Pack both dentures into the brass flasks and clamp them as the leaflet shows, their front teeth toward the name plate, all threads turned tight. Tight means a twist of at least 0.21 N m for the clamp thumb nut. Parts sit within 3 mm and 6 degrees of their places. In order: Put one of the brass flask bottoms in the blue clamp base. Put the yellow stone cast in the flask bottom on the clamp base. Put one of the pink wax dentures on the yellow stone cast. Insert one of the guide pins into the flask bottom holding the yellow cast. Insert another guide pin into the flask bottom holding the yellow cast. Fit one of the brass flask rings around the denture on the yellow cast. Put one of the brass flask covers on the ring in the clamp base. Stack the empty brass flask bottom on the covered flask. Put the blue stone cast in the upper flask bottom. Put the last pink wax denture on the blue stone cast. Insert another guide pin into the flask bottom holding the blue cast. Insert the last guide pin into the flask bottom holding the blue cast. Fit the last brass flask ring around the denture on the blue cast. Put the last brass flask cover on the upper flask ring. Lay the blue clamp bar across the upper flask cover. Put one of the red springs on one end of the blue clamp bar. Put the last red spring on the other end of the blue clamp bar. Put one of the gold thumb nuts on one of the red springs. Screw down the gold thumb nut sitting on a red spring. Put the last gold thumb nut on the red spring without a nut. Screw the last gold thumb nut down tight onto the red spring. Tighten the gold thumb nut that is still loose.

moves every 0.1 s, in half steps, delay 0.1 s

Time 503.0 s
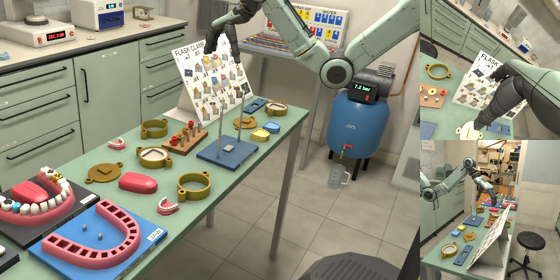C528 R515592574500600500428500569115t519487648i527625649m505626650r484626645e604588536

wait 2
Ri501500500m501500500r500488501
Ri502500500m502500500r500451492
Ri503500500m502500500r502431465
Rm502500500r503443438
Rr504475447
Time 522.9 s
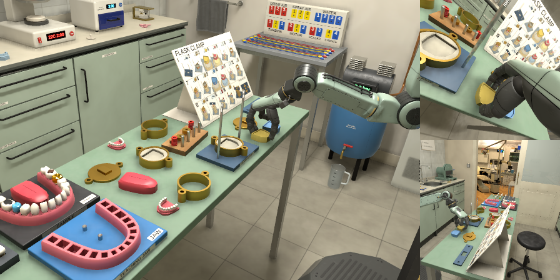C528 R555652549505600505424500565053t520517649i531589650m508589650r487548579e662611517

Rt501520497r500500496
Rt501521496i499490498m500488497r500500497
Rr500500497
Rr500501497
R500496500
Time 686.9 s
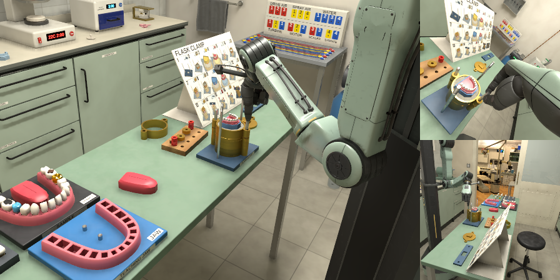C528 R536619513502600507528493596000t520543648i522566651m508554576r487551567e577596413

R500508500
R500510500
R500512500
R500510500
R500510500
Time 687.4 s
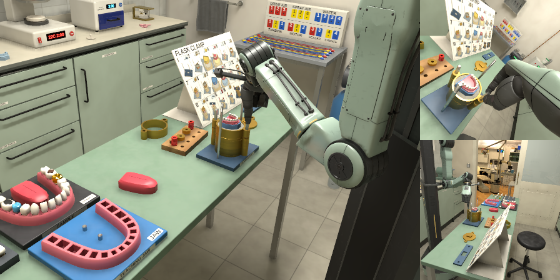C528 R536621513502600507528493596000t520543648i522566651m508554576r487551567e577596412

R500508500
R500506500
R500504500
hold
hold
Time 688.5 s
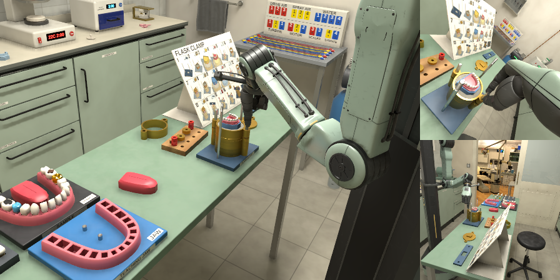C528 R536623513502600507528493596001t519541649i522568651m508554576r487551567e578596412

R500490500t500495499i499505499m500500501r500500501
R500478500t501493500i499509499m500501504r500498506
R500466500t500495500i499507499m500499508
R500460500t500499500i499503500m500499505r500499507
R500466500t500502500m500499507r500499506
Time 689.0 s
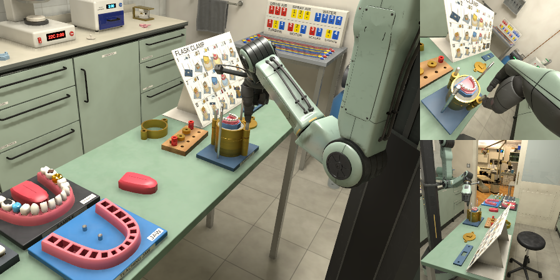C528 R536617513501600507528493596011t519535648i521576650m508553582r487549573e577596413

R500474500i500499500m500498505r500499505
R500486500t500502500i500499500m500499504r500499503
Rm500500503r500500502
hold
hold
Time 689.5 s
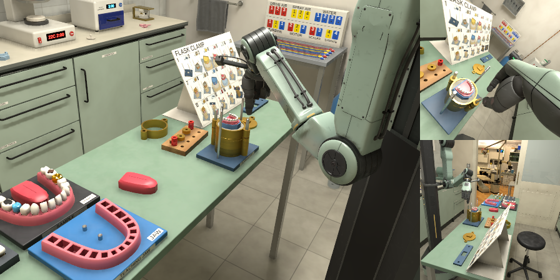C528 R536613513501600507528493596007t519538648i521575650m508552589r487548579e575596415

hold
hold
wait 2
Rt500496502i500506502m499500504
Rt499481503i501520503m499504521
Rt500466502i503533502m497528548
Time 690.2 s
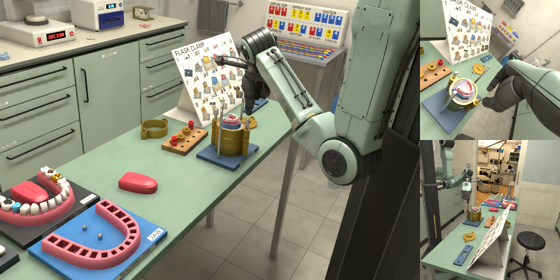C528 R536613513502600507528493596012t519535650i521579652m508552593r487549580e575596416

Rt500459498i508539498m498554552
Rt501468496i509528496m500566533
Ri506515496m503537510
Rm503521500
hold
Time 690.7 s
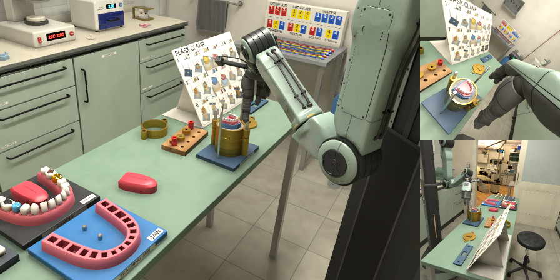C528 R536613513502600507528493596113t520488648i530621650m507618650r487549580e575596416

hold
Rm500502500
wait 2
R500482500t500503501i501502499m500497500
R496460501
R481440509499498499500
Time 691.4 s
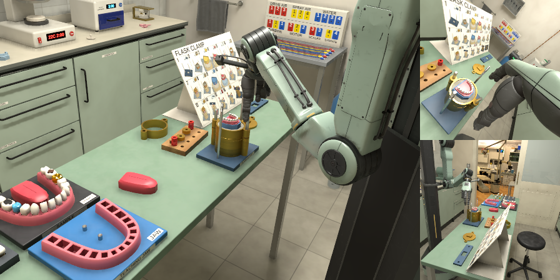C528 R536611513501600507528493596115t520487648i530620651m508625650r487549580e575596416

R462430521499494499500
R434448535496490498500
R412474546495486497500
R404500548497484497500
R405518547497484497500
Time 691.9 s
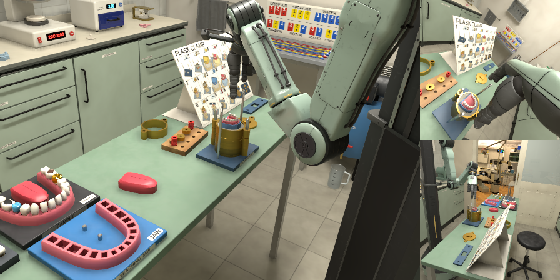C528 R523598520503600505521495598111t520490648i530617652m508623650r487549580e561594433

R411534545497484497500
R415548543499486499500
R414556542500486500500
R415558543500486500500
R415558543499486499500
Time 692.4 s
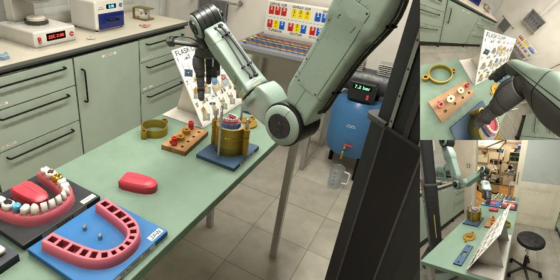C528 R498607532506600503507497600111t520490648i530617652m508623650r487549580e549590444

R416558541499484499500
R416556541499484499500
R417556542500486500500
R423552540500488500500
R432550534500488500500
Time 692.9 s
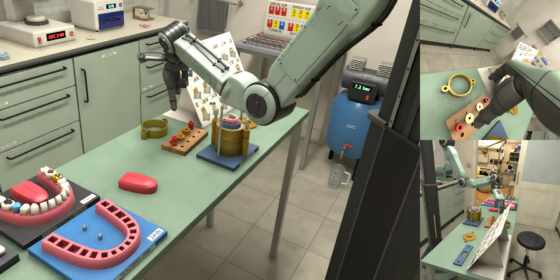C528 R475623544509600501493500600111t520490648i530617652m508623650r487549580e536582454

R440552529501490499500
R455562522501492501500
R468566515501494501500
R485558508
R496542501
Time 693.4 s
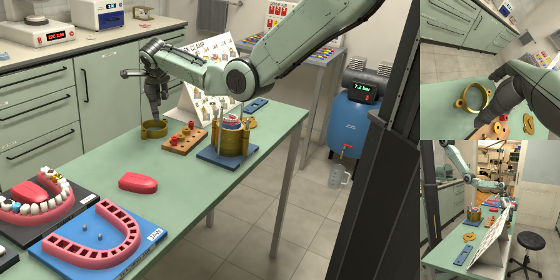C528 R460638551511599501485501599111t520490648i530617652m508623650r487549580e525572463

R501522499
hold
hold
R501502499
hold
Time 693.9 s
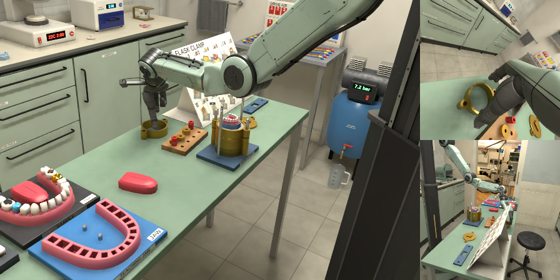C528 R459644552510599502485500599111t520490648i530617652m508623650r487549580e524571464

hold
hold
R501510499
R500522497
R500530497
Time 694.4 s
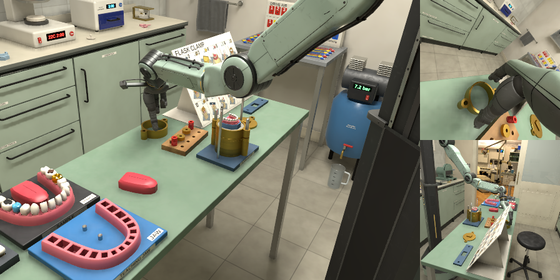C528 R459645551510599502485500599111t520490648i530617652m508623650r487549580e524571464

R499532499
R500528500
R500518500
hold
Ri500506498
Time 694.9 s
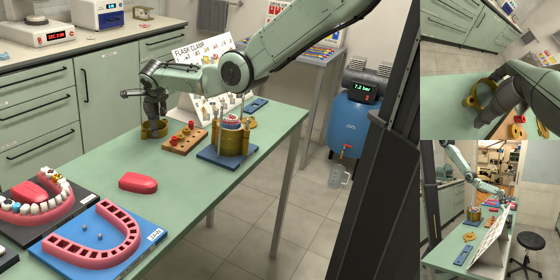C528 R459652551510599502485500599111t520490648i530617652m508623650r487549580e523569465

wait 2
Rt500501500i500504499m500498500
Rt500505500i501500499m500495500
R500500500t500506500m500495500
Rt499505500i500498499m500495500
Rt499505500i500497499m500495500
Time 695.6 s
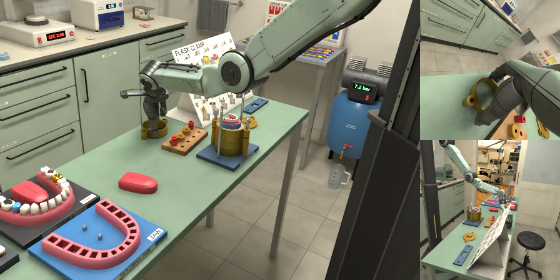C528 R459652551510599502485500599104t520495649i531618651m508618650r487549580e523569465

Rt500505500i500496500m500495500
Rt500505500i500495500m500495500
Rt500505500i500495500m500495500
Rt500505500i500496500m500495500
Rt500501500i500501500m500499500
Rt500513501i500494501m500494500r500500498
Rt501526500i499487501m500488499r500500496
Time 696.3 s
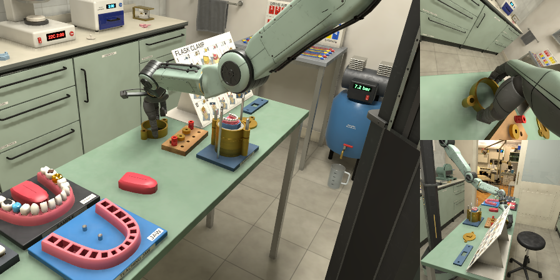C528 R459652551510599502485500599090t520502649i531612650m508611650r487549580e523569465

Rt502536497i499483500m500483498
Rt502534497r500500496
Rt502535497i499483500m500482498r500500497
Rr500500497
Rr500501497
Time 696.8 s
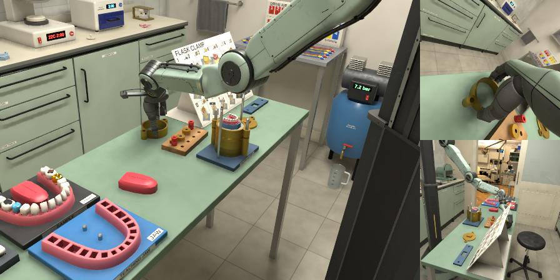C528 R459652551510599501485500599086t520505649i531610650m508610650r487549574e523569465

R500498500
R500484500r500501497
R500468500
R499442501r500501497
R500420500
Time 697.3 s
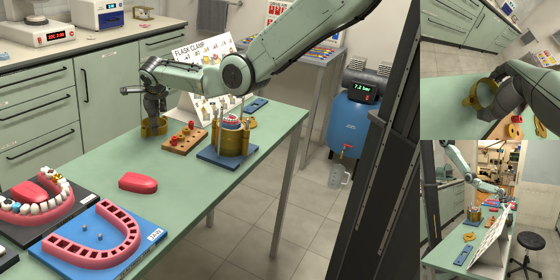C528 R459648551510599501485500599086t520505649i531610650m508609650r487550569e524570464

R501410499
R500410500
R500412500
R500412500
R500412500
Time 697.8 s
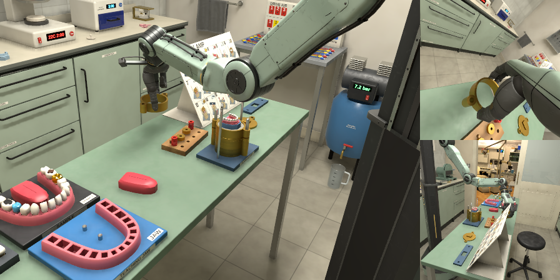C528 R459625551510599502485500599086t520505649i531610650m508609650r487551568e526573462

R500410500
R500412500
R500410500
R500412500
R500412500
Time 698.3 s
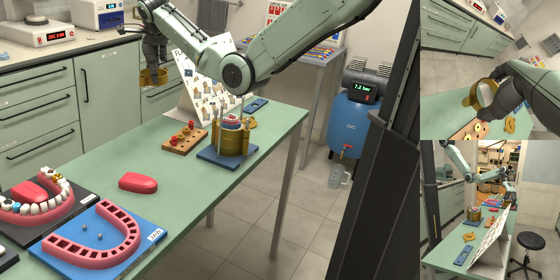C528 R459601551510599502485500599086t520505649i531610650m508609650r487551568e523570464

R500412500
R500418500
R501434499
R501454499
R500476500
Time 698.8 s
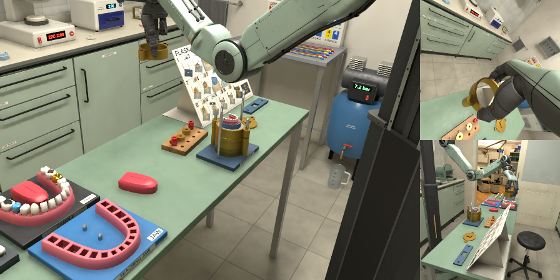C528 R459581551510599502485500599086t520505649i531610650m508609650r487551568e519564469

hold
hold
hold
hold
B500500504
B500500512
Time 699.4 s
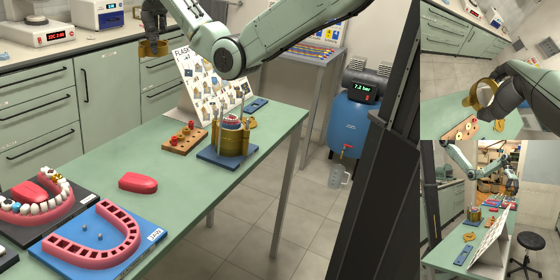C528 R459580551510599502485500599086t520505649i531610650m508609650r487551568e518563469

B500500521
R499496496 B500500529
B500500536
R499496496 B500500543
R500496497500498500500 B500500549
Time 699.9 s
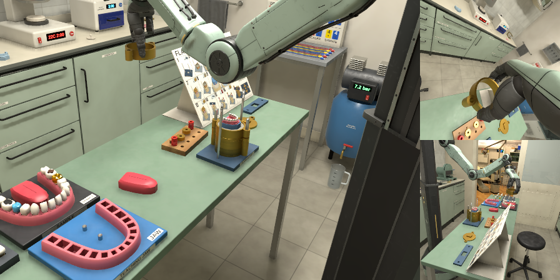C528 R450580541510599502478500597086t520505649i531610650m508609650r487551568e514563463

B500500554
B500500558
R500494497 B500500561
B500500564
B500500565
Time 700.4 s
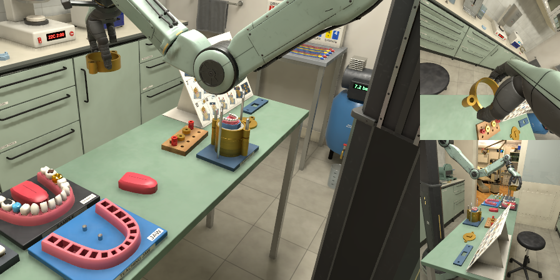C528 R427580506510599504455500589086t520505649i531610650m508609650r487551568e508563445

B500500565
B500500564
B500500563
B500500559
B500500556
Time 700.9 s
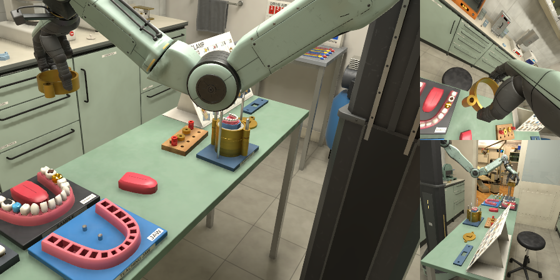C528 R413580466508599506436500577086t520505649i531610650m508609650r487551568e505563424

R503496500 B500500550
B500500544
B500500538
R501496501 B500500531
B500500523
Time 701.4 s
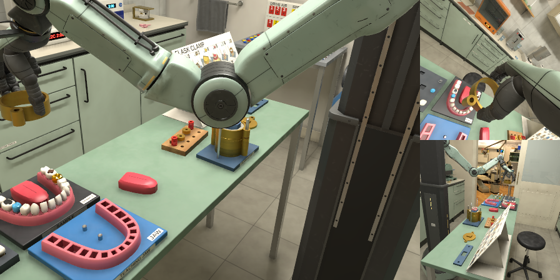C528 R408580430507599508423500563086t520505649i531610650m508609650r487551568e507563407

R501496504 B500500515
hold
B497500500
B491500497
B483500494
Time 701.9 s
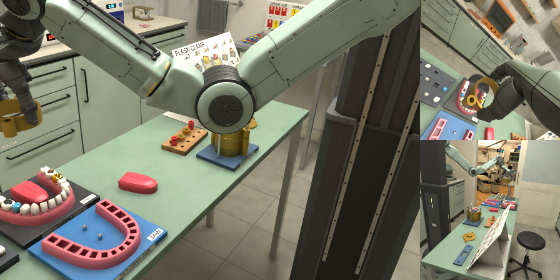C528 R408580420506599509419500558086t520505649i531610650m508609650r487551568e508563404

B475500491
B468500489
B462501487
B457501484
B451501484
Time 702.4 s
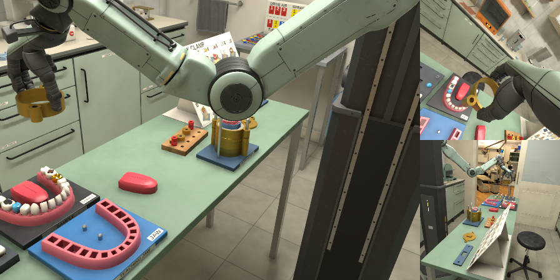C528 R415580439507599508421500561086t520505649i531610650m508609650r487551568e514563420

B447501484
B443501482
B440501481
B439501480
R503496503 B438501479
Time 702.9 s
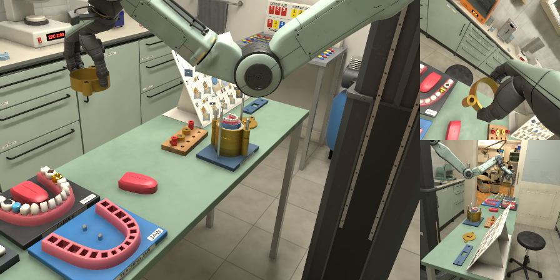C528 R432580477507599508425500566086t520505649i531610650m508609650r487551568e530563451

B438501479
B440501480
B442501481
R500494494 B444501482
B448501483
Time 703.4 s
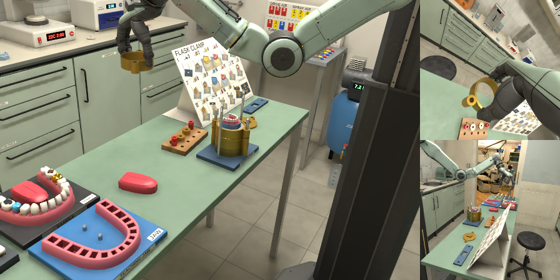C528 R454580519508599507431500572086t520505649i531610650m508609650r487551568e549563485

R500496497 B454501485
B460501487
Rt501534496i498482500r500501500 B465501489
B471500491
B479500494
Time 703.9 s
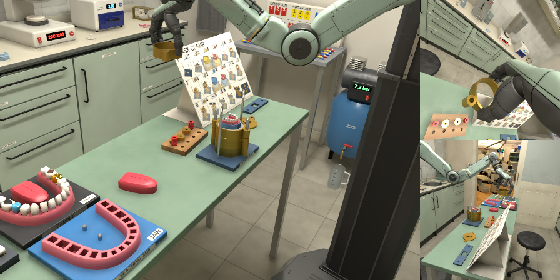C528 R473580548508599506435500576086t520505649i531610650m508609650r487551568e565563509

B486500495
hold
hold
hold
hold
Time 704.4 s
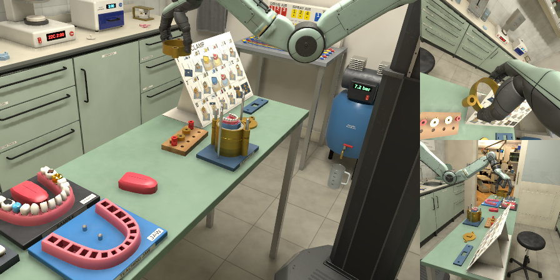C528 R478580555508599506436500577086t520505649i531610650m508609650r487552568e570563515

hold
hold
hold
hold
hold
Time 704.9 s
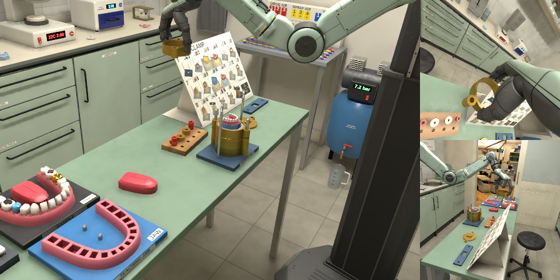C528 R478580555508599506436500577086t520505649i531610650m508609650r487552568e570563515

hold
R512498492500494500500
R522502486500488500500
R528506480500484500500
R531506478500482500500
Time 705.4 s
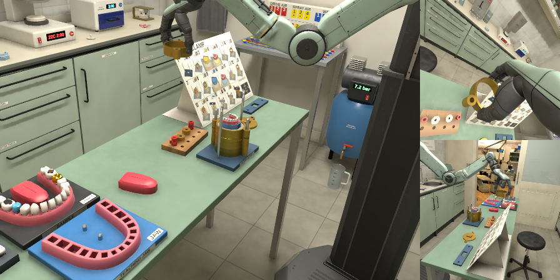C528 R479581554508599507433500574086t520505649i531610650m508609650r487552568e572565514

R532506476500480500500
R531508478500480500500
R531508478499480499500
R531506478499482499500
R531506478500482500500
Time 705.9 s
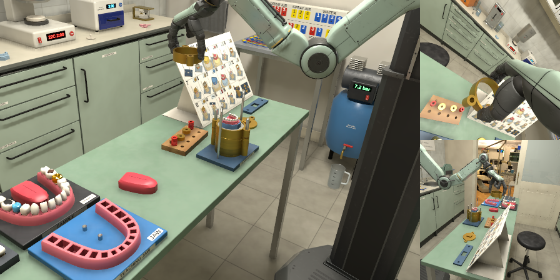C528 R488584548506599508420500560086t520505649i531610650m508609650r487552568e581574512

R530508476500480500500
R531508478500480500500
R531506478499482499500
R532508476499482499500
R531508478500480500500
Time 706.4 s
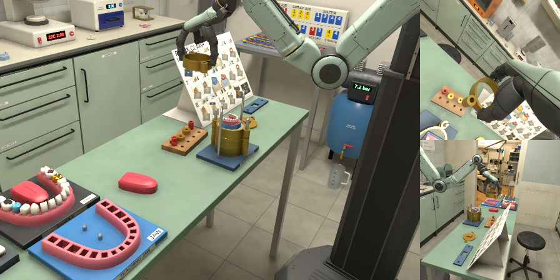C528 R495586542505599510411500546086t520505649i531610650m508609650r487552568e590580511

R531508478500480500500
R532506476497480500500
R535510474497478500500
R540514472500476500500
R547518466500472500500
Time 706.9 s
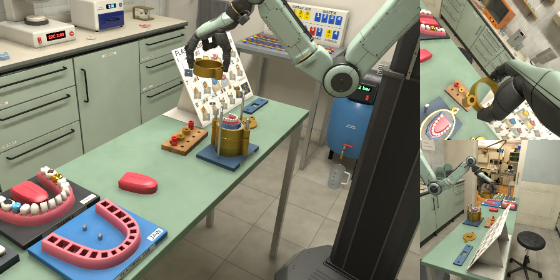C528 R504589535503599510404500528086t520505649i531610650m508609650r487552568e599586509

R555524459499466499500
R558536456499464499500
R555550459500466500500
R547564466500470500500
R538570474499476499500
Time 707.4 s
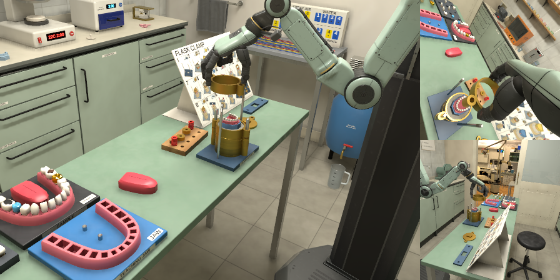C528 R519599524499599511400500495086t520505649i531610650m508609650r487552568e616592506

R525560483499486499500
R509540492
R503518497500498500500
hold
hold
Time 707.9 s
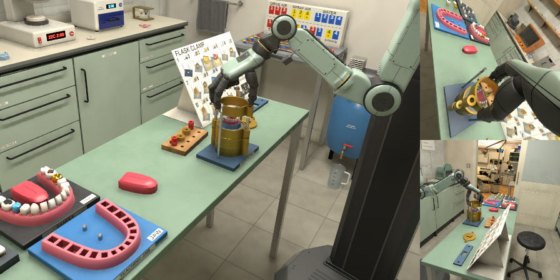C528 R524613520498599510402500483086t520505649i531610650m508609650r487552568e628595503

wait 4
R499498499
R499502499
R497504500
R497506500500502500500
R499504499
